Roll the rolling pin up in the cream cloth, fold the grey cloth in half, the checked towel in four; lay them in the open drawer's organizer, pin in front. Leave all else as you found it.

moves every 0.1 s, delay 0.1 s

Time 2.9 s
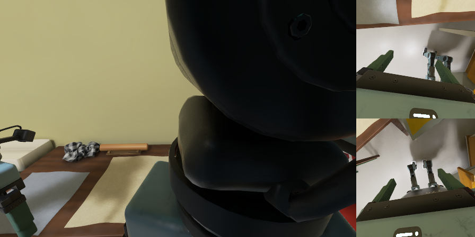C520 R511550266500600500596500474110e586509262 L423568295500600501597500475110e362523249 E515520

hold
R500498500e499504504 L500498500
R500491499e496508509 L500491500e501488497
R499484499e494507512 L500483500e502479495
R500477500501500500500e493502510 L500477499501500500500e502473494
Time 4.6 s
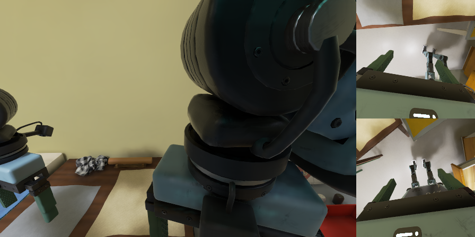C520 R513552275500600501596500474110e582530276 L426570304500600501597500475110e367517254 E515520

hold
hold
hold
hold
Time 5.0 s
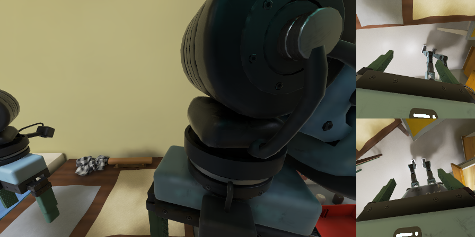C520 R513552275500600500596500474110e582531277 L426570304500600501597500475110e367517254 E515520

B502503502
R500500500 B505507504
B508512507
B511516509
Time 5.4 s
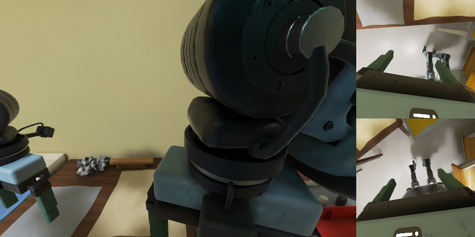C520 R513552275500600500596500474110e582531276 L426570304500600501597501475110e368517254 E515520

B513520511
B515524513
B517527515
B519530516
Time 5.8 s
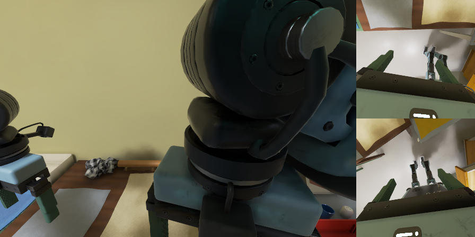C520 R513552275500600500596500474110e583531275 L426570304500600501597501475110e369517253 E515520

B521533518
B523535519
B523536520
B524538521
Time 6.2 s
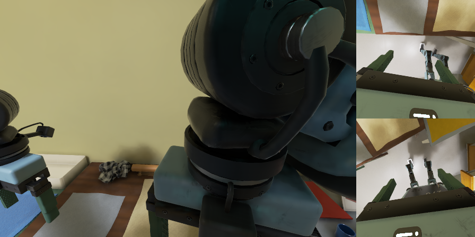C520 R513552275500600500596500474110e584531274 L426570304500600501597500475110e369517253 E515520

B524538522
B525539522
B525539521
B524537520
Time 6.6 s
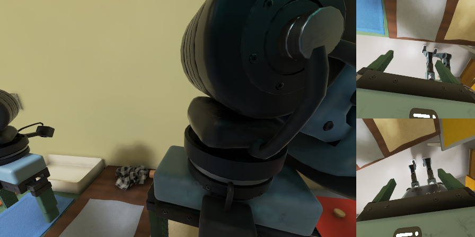C520 R513552275500600500596500474110e584531274 L426570304500600501597500475110e369517253 E515520

B523536520
B522534519
B520532518
B518529516
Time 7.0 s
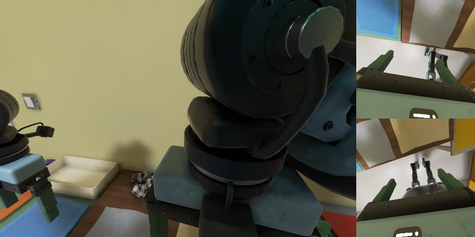C520 R513552275500600500596500474110e584531275 L426570304500600501597500475110e369517253 E515520

B517527515
B515524513
B513519511
B510515509
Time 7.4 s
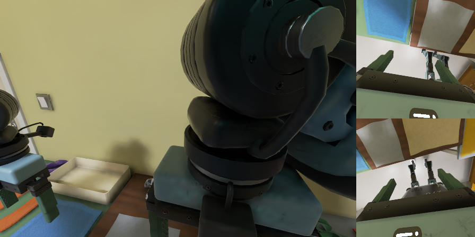C520 R513552275500600500596500474110e582531276 L426570304500600501597500475110e368517253 E515520

B508511506
B505507504
hold
hold
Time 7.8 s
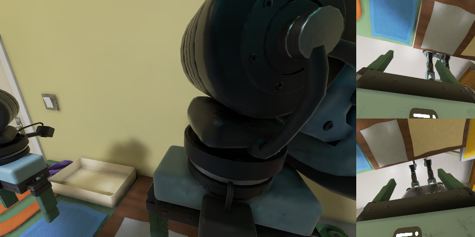C520 R513552275500600500596500474110e582531276 L426570304500600501597500475110e368517253 E515520

hold
hold
hold
hold
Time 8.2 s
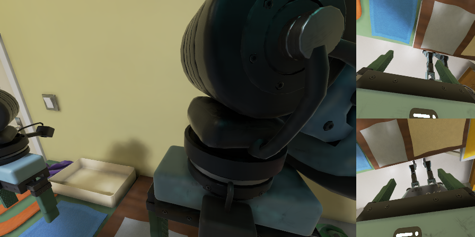C520 R513552275500600500596500474110e582531277 L426570304500600501597500475110e367517253 E515520

E495509
E481532
E462561
E449583
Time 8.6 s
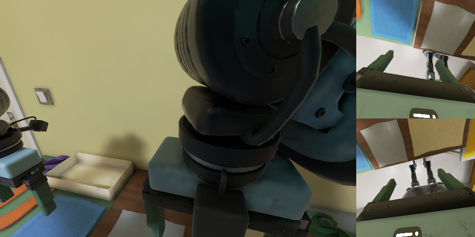C524 R511550275500600500597500477110e580530280 L423568301500600501598500479110e366515248 E513524

E447586
E460565
hold
hold
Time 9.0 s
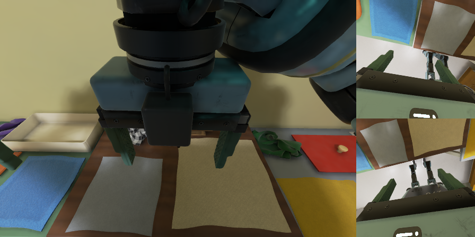C543 R501543278500600500600500498110e567522297 L409561286500600501600500499110e365507223 E501543

hold
hold
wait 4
R499500499499500501500
R497500498498500501500
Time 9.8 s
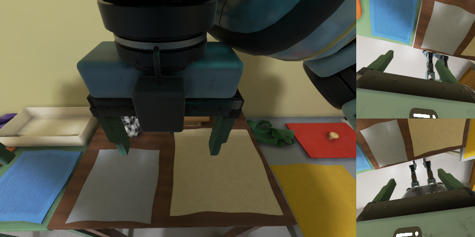C545 R500542279500600500600500500110e566521299 L408560284500600501600500501110e365507220 E500545

R496501496497500502500e502498500
R494501495496500503500e503497500
R493500493495499504500e504499500
R491500492494499505500e503499500
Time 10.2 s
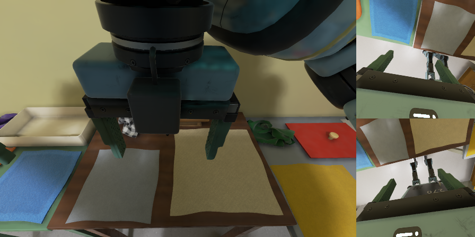C545 R498542277497600496600503499110e566521299 L408560285500600501600500501110e365507221 E500545

R489499491493500507500e505499500
R487498489491501508500e505498500
R486497488490501508500e505498500
R484495488489501509500e506496499
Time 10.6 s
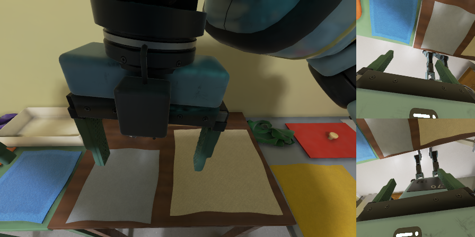C545 R494542273487598485599513499110e568521299 L408560285500600501600500501110e365507221 E500545

R482493488488501510500e507496499 Le501499500
R480491488488502512500e508498499
R479488488487503513500e507499499
R478484489486504513500e508495498
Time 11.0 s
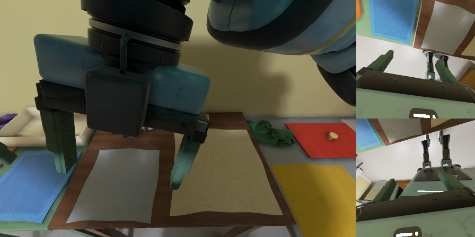C545 R486540268473591469596527493110e570520298 L408561285500600501600500501110e365507221 E500545

R477482491485506514500e508496498
R476478492484507515500e510497498
R477478495483508515500e509500499
R477473497482510515500e510498498
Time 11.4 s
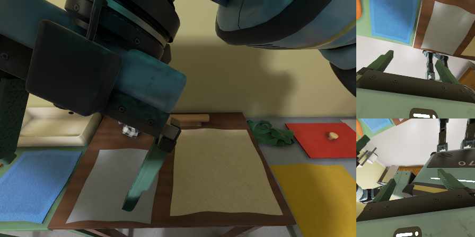C545 R476532264452575454588543478110e574517297 L408560284500600501600500501110e365507220 E500545

R479472498480511514500e510498498
R480473502477513513500e510499498
R481471505474514512500e510499498
R484473510472516510500e511503499
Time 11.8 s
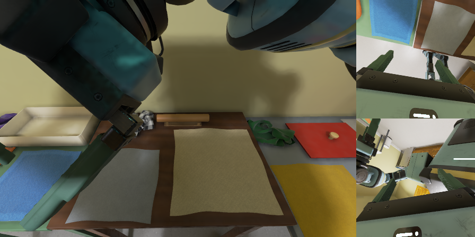C545 R467519263431547446572549451110e578516296 L408560284500600501600500501110e365506220 E500545

R486475516470518508500e512504499
R487478523469519507500e513502498
R488482532469521506500e512502498
R491488541469523504500e512503498
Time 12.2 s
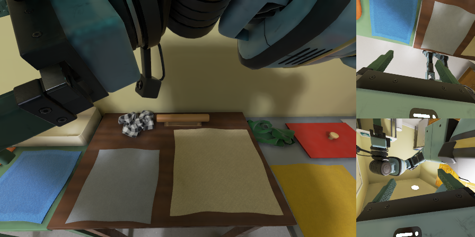C545 R459508272411511455546523414110e584517295 L408560284500600501600500501110e365506220 E500545

R494495548468524502500e512503498
R498504554468525501500e513504498
R503512558469527500500
R509521559470528498500e512502497
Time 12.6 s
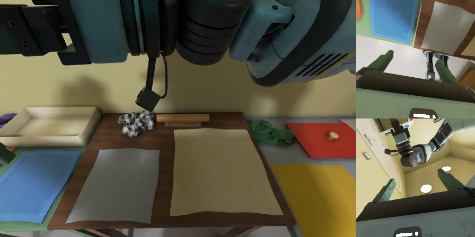C545 R457507290401495484516484403110e588518295 L408560285500600501600500501110e365507220 E500545

R515529559471529497500
R521538559471529495500
R526542558470530495500e507503498
R530544557470531495500e504503499
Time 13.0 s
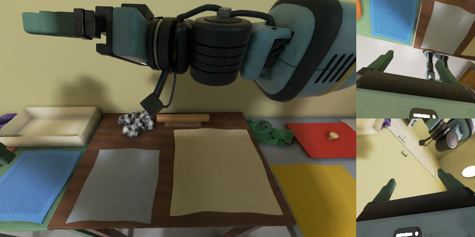C545 R463519316404502528476444421110e593519294 L408560285500600501600500501110e365507220 E500545

R533546556469531495500e501502500
R534545553468532497500e497503502
R534543547468533498500e492504505
R534542541468533499500e489503505
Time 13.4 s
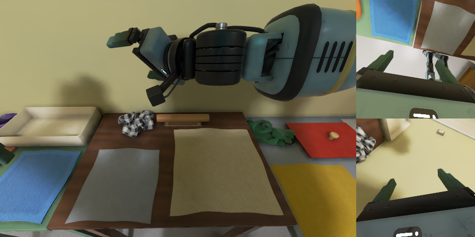C545 R477538340426529561446420473110e594521294 L408560284500600501600500501110e365506220 E500545

R533539533469532500500
R532538523470530500500
R530535514472528500500
R527531506475527499500
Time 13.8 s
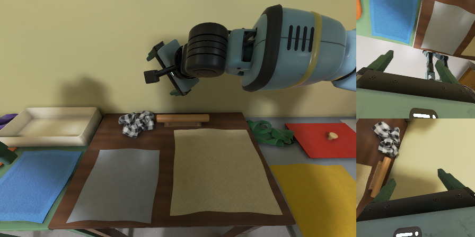C545 R492556354457560567449423537110e589523296 L408561285500600501600500501110e365507221 E500545

R524528500476525499500
R521524495478522498500
R519521492480519498500
R516517490482517498500
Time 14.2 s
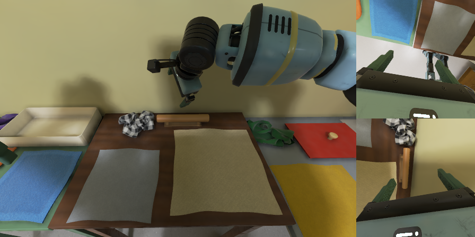C545 R503569355481583552470444577110e584525298 L408561285500600501600500501110e365507221 E500545

R514514488483516498500
R512511488485514497500
R509509489487511497500
R507506490489509498500
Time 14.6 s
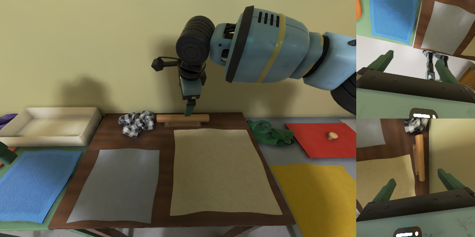C545 R509575350494594532489467594110e581527299 L408561285500600501600500501110e365507221 E500545

R506505491491507499500
R504503493494505499500
R502502495496503499500
R501501498498502499500
